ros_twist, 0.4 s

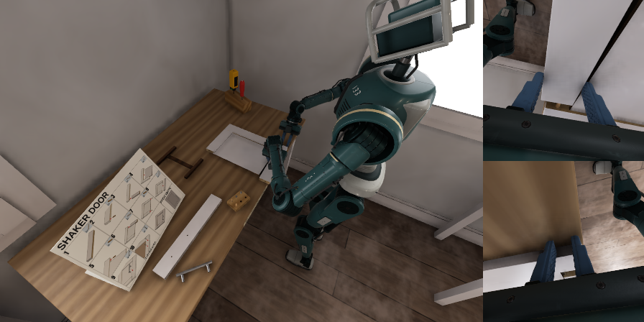R 350 -105 818, 1 42 -91, -100 1 0, 24. L 344 54 828, 0 -34 -94, 100 1 0, 56. Base. Camera 137 825 1719, 30 -58 -75, -88 -48 2

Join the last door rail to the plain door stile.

right_twist: {linear: {x: 0.000, y: 0.000, z: 0.000}, angular: {x: 0.00, y: 0.00, z: 0.00}}
right_gripper: {position: 0.024}
left_twist: {linear: {x: 0.014, y: -0.001, z: 0.001}, angular: {x: -0.01, y: 0.01, z: 0.05}}
left_gripper: {position: 0.049}
cmd_vel: {linear: {x: 0.000, y: 0.000}, angular: {z: 0.000}}
